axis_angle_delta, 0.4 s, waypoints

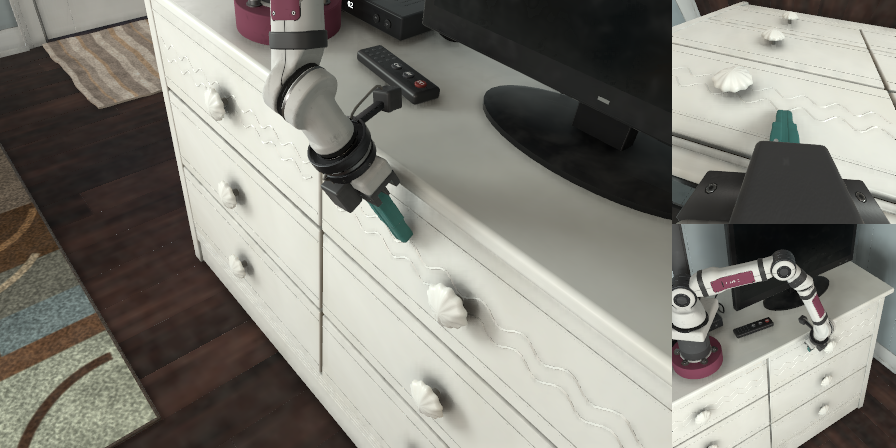R 367 210 125, -20 47 -86, -69 -69 -21, 0. Camera 905 193 613, -74 -9 -67, -13 99 2

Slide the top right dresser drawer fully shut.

position: -0.2 0.3 0.0; rotation: 0.70 0.51 0.51 0.1; gripper: 0.0
